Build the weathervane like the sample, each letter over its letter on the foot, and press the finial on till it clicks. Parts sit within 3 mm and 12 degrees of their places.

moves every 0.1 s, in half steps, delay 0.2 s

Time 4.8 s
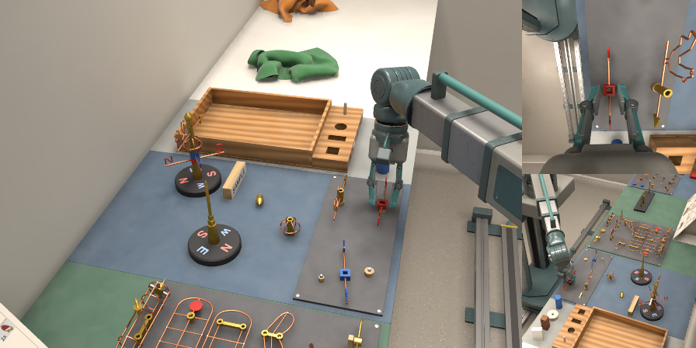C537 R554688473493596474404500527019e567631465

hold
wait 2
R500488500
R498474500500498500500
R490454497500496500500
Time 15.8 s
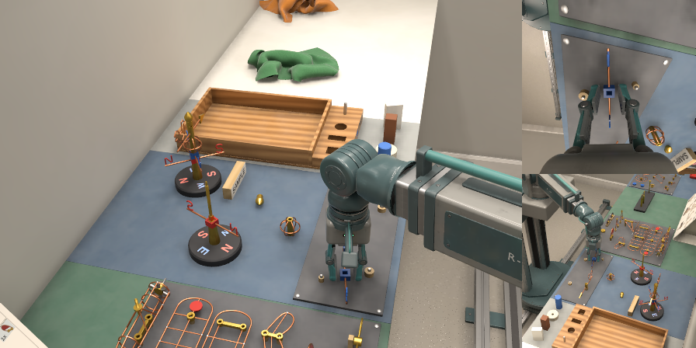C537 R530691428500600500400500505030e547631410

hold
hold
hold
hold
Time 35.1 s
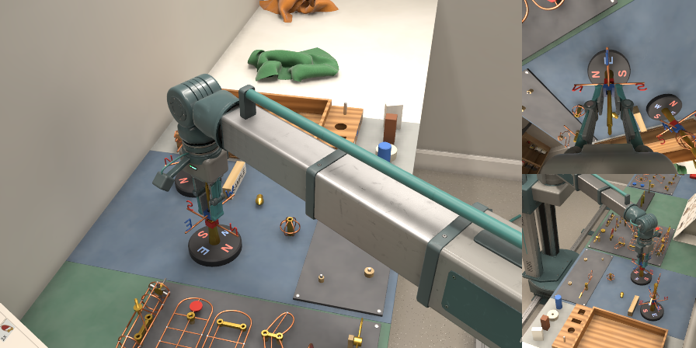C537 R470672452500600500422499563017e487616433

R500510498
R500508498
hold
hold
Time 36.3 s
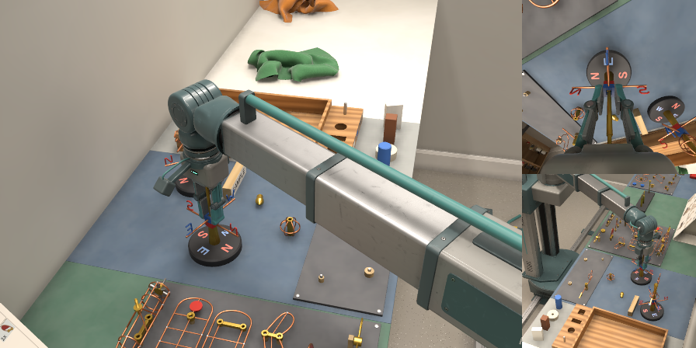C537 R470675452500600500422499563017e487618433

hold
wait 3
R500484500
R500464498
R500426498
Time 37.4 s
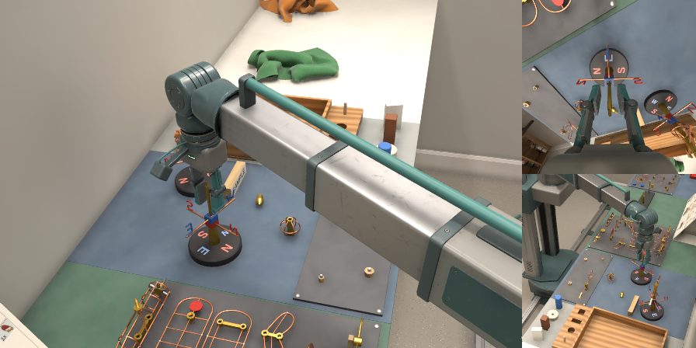C537 R470661452499600500422499563027e487604433

R555474511498516500500
R581530516500518500500
R597568517500514500500
R603596518500508500500
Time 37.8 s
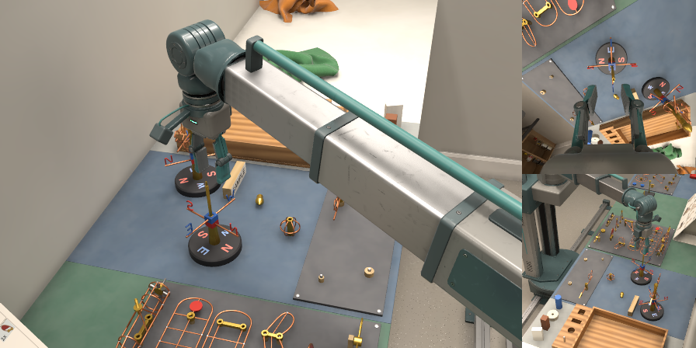C537 R476650453499600500426500567052e494598434

R601608518
R595608517
R587600515
R568578510
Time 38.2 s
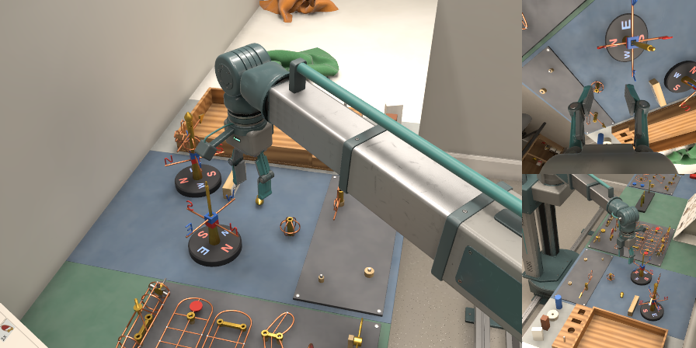C537 R494666456499600500429500571052e511613436

R548554507
R524528503
R512512503
hold
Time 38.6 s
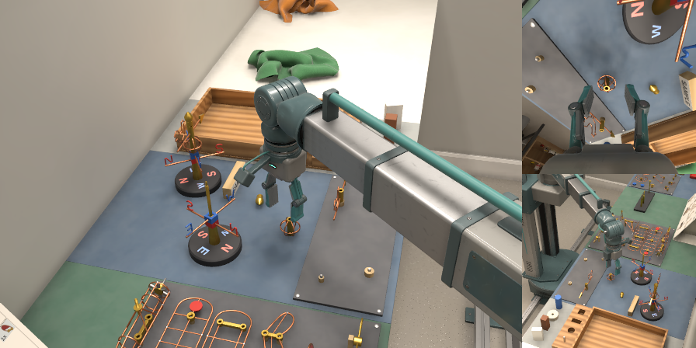C537 R505680458499600500429500571052e519623437

hold
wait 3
R498500500500510498500
R500500500500524498500
R500500502500542500500
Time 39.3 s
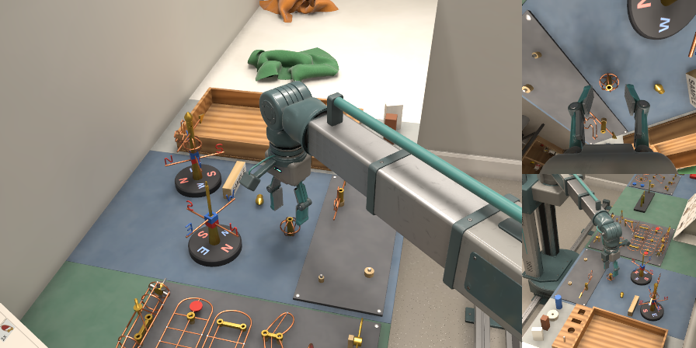C537 R506680458499600500430500571052e519623437

R502502502500556500500
R502518502500552500500
R500536500500538500500
R500546500500520500500
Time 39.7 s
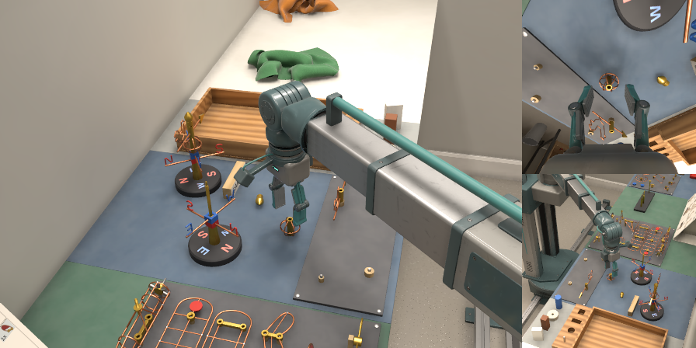C537 R506681459500600500450500587052e519624438

R500542500
R500534500
R500526500
R500516500
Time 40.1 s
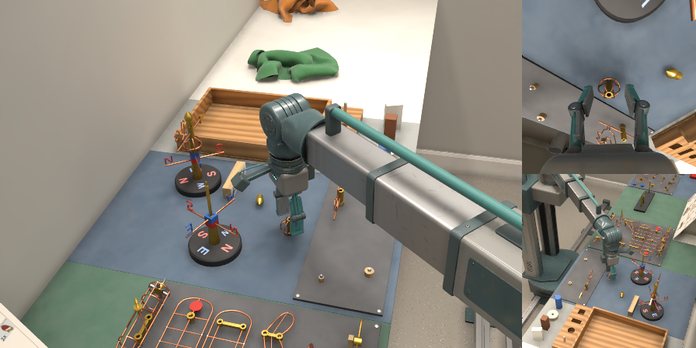C537 R506688459500600500462500592052e519630438

hold
hold
R500500500
hold
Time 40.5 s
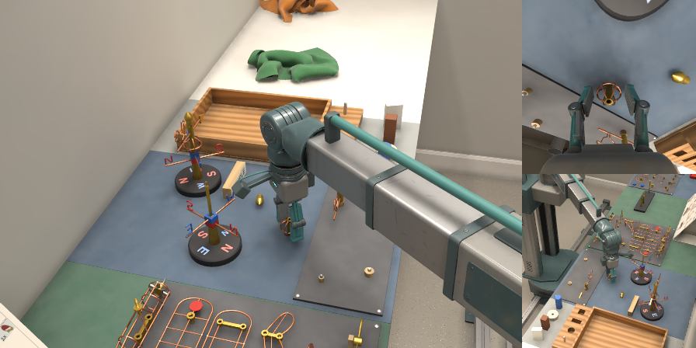C537 R506691459500600500461500592052e519632438

R500500500500500500482
hold
hold
hold
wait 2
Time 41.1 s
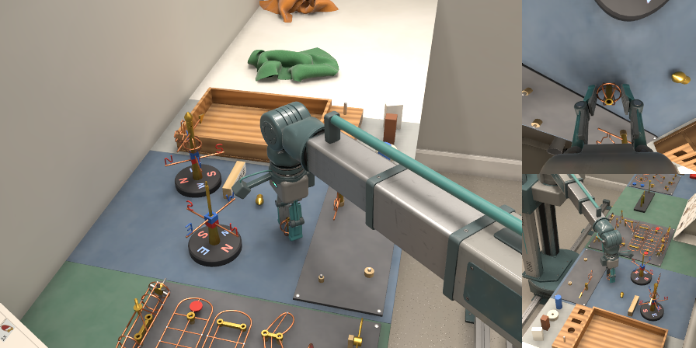C537 R506691459500600500461500592039e519632438

R500500500500500500495
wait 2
R500484500
R496462498
R484426497
R470396494
R448376491
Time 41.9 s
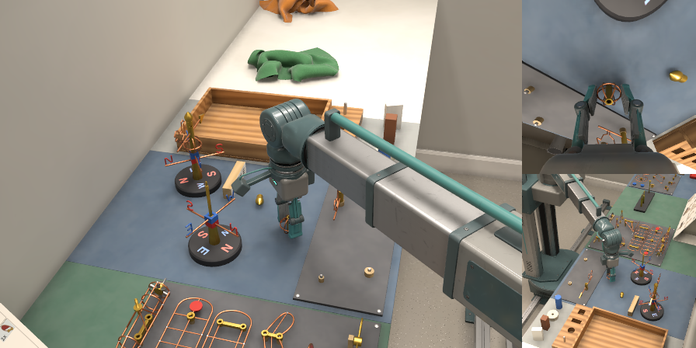C537 R506687459500600500461500592039e519627437

R431372486
R411380483500502500500
R397390480
R387408478
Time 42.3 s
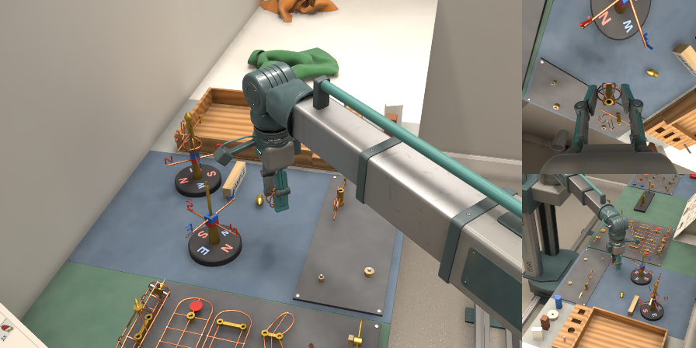C537 R496665457500600500461500592039e509608436

R387424478500502500500
R407446483
R435464488
R466482494
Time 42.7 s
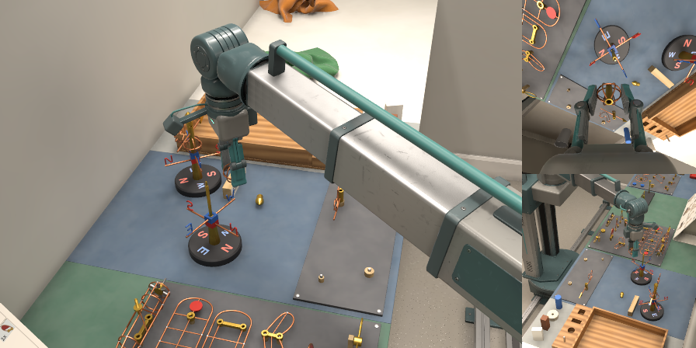C537 R477649453500600500463500593039e491595434

R486494497
hold
hold
hold
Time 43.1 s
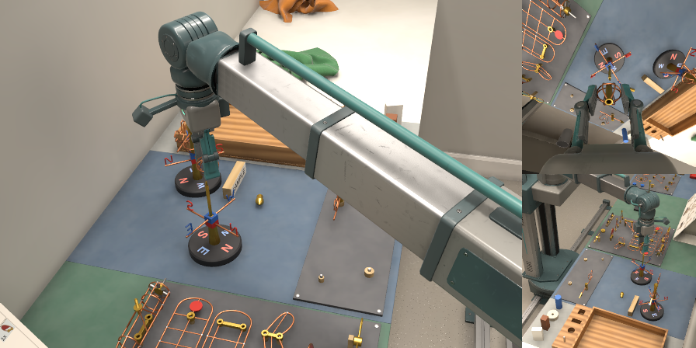C537 R471646452500600500463500593039e487593433

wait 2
R500502500
R498504500498500500500
R496506500
R494508500
R494510500
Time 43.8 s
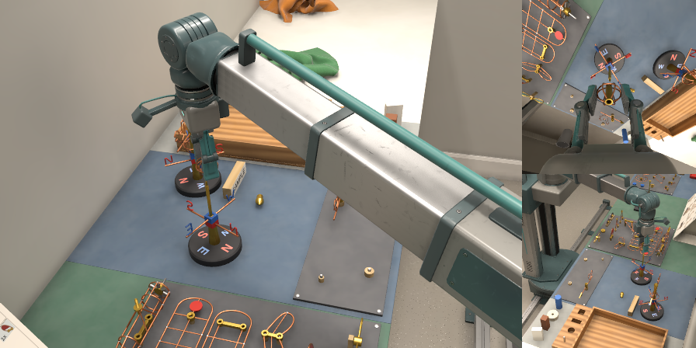C537 R471646451500600500463500593039e487593433

R494510500
R494510500
R496510500
R498510500
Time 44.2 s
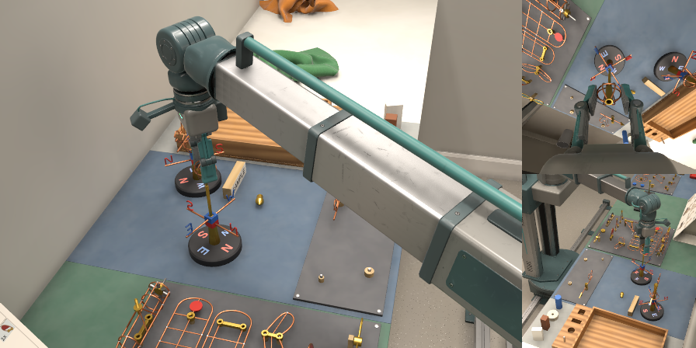C537 R469648451500600499463501593039e486595434

R500510500
R500510500498500502500
R500512500
R500512500
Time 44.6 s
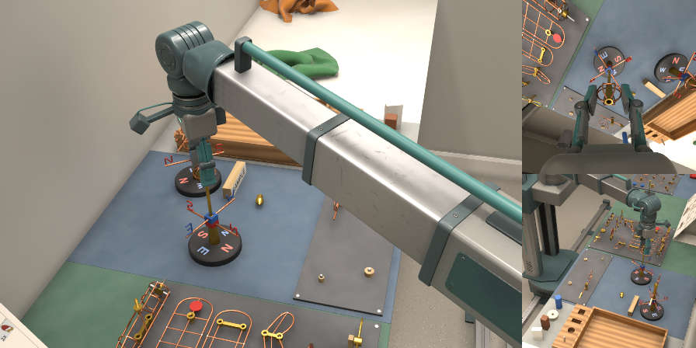C537 R469650451500600499463501593039e486597434

R500512500
R500512500
R500512500
R500510500
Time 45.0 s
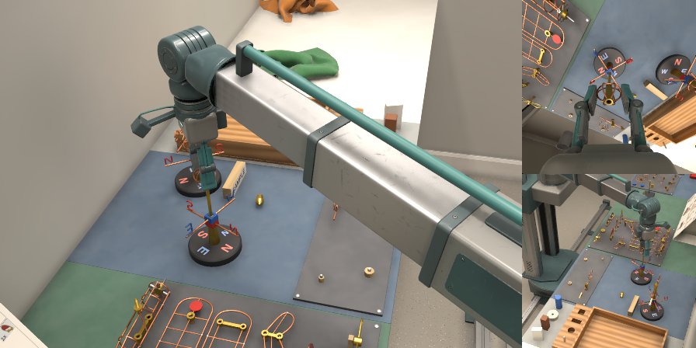C537 R469652451499600498463501593039e486599434

hold
hold
hold
R500516500
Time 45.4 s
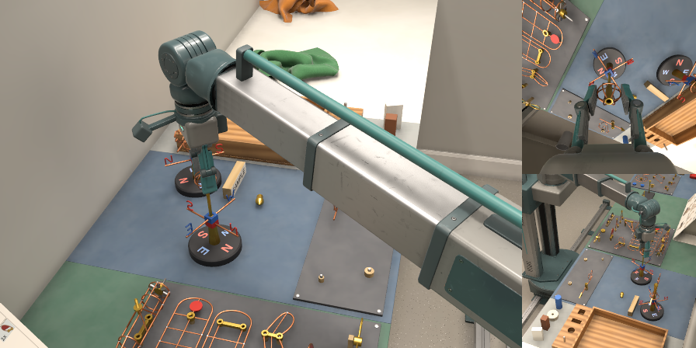C537 R469654451499600499463501593039e486600434

R500532500
R500550500
R500558500
R500558500
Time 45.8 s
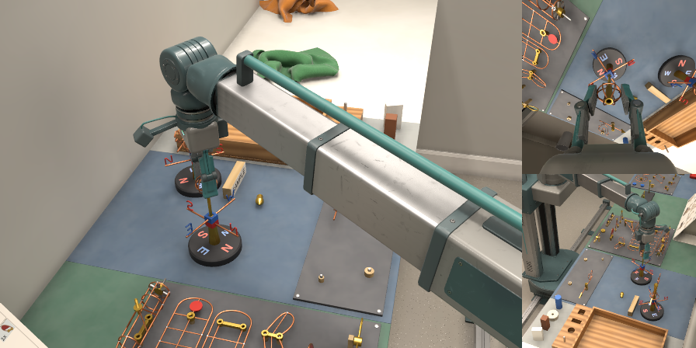C537 R469657451500600499463501593039e486602434

R500552500
R500540500
R500528500
R500514500
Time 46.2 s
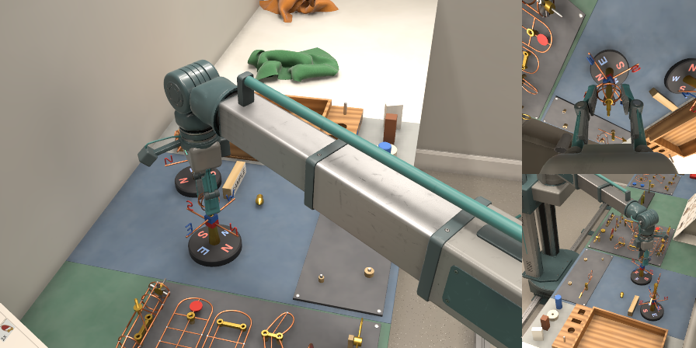C537 R469668451499600498463501593039e486612434

hold
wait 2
R500500500500500500510
hold
hold
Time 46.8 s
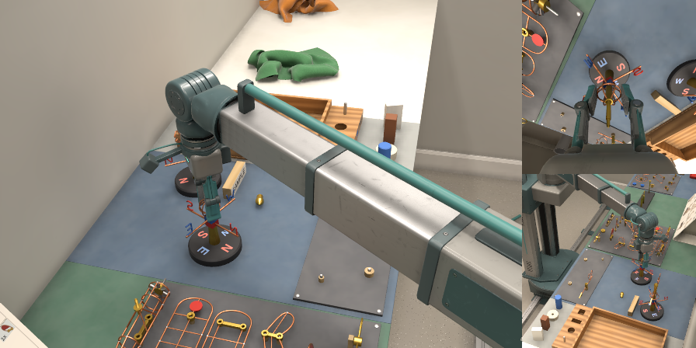C537 R469670451499600499463501593039e486614434

hold
hold
hold
hold
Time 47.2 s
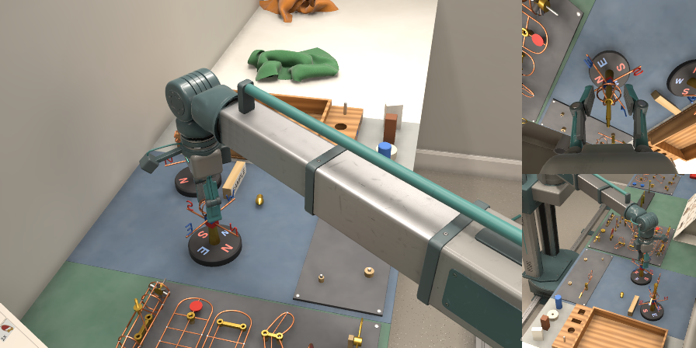C537 R469670451499600499463501593049e486614434

hold
R500484500
R502466500
R514440505
R531426512500498500476
R565440524500492500500
R598468535500488500500
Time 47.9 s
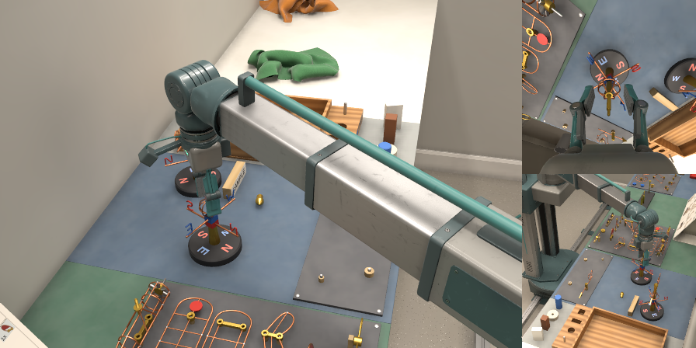C537 R470663452499600499463501593049e488606434

R622498545500482498500
R634516547500476498500
R637526550502464500500
R637532550502452500500
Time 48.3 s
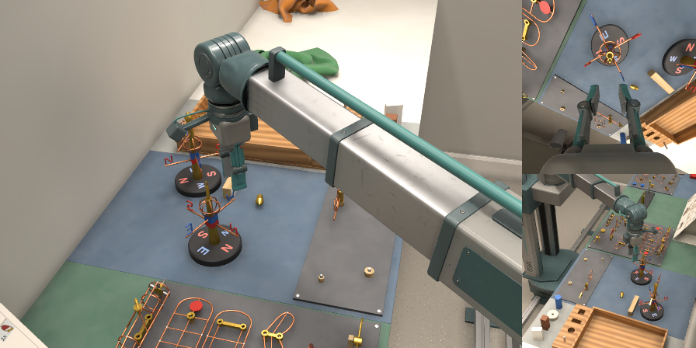C537 R487657458500600499455501590025e505604440

R636538549502436500500
R632542547500424498500
R622544543500418498500
R610542538502418500500
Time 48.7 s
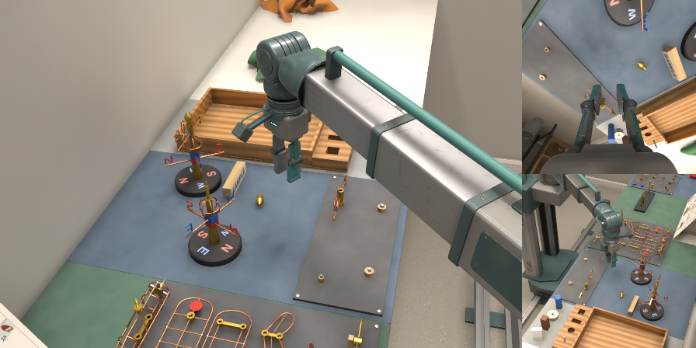C537 R512663467500600499430500571025e526609447

R582534531502434500500
R557522521502454500500
R529512512500474498500
hold
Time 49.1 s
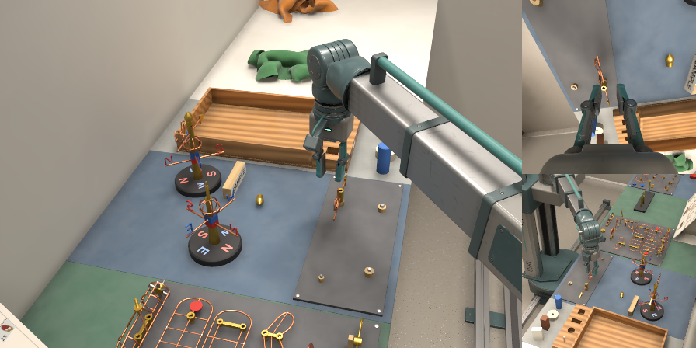C537 R530670474500600500406500534025e540615452

hold
R500500500500500500500
hold
hold
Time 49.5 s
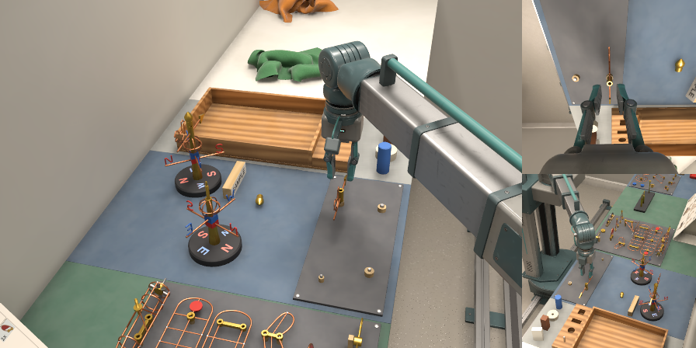C537 R532671475500600500403500526025e542615452

hold
R500514504
R502530508
R501552514500502500500
R503566516
R501560512
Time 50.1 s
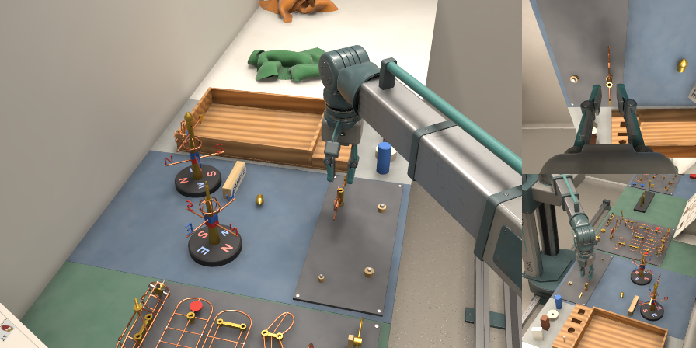C537 R532676476500600500404500526025e542619453

R502548506
R500532500
R500524500
R500514500
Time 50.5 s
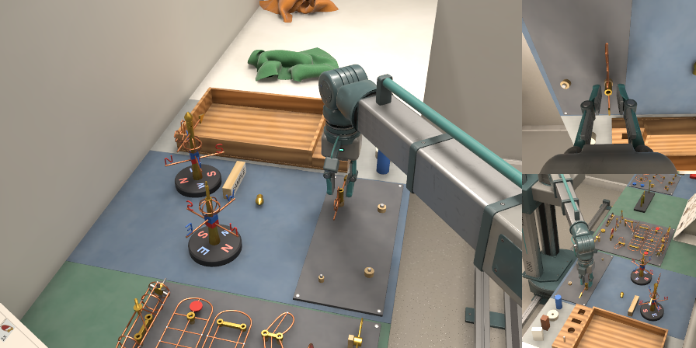C537 R532685478500600500404500527025e542627455

hold
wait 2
R500500500500500500475
hold
hold
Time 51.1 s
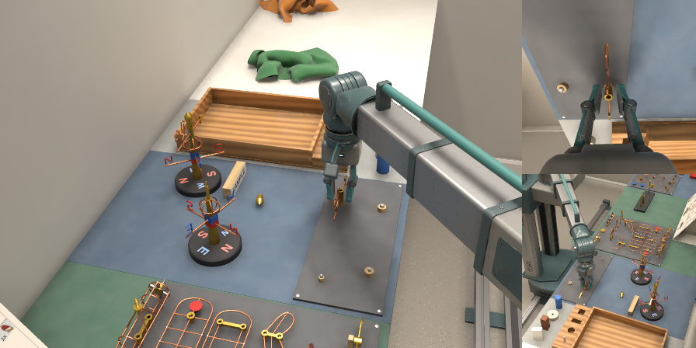C537 R532687478500600500404500527025e542629455

hold
hold
hold
hold
